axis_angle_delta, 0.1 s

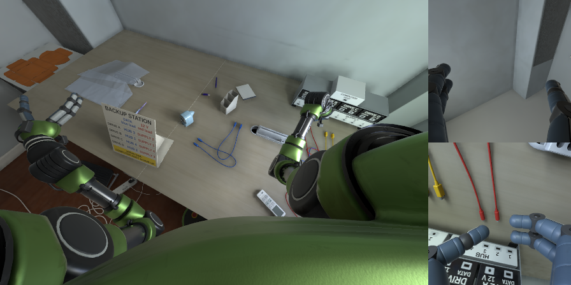R 472 -669 858, 20 -21 -96, 35 93 -13, 25, tips 0 -21 130, 12 20 130, -12 20 130. L 540 432 1191, 99 -10 13, 9 99 11, 126, tips 0 75 146, 12 -74 147, -12 -74 147. Base. Head -12 62. Camera 96 -14 1534, 46 -10 -88, -21 -98 0

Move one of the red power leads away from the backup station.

right position: 2.9 -2.8 -3.0; rotation: 0.74 0.67 -0.06 8.3; thumb: 0.0 0.0 0.0; index: 0.0 0.0 0.0; middle: 0.0 0.0 0.0
left position: 0.0 0.0 0.0; thumb: 0.0 0.0 -0.1; middle: 0.0 0.1 0.0
head: -0.1 0.0
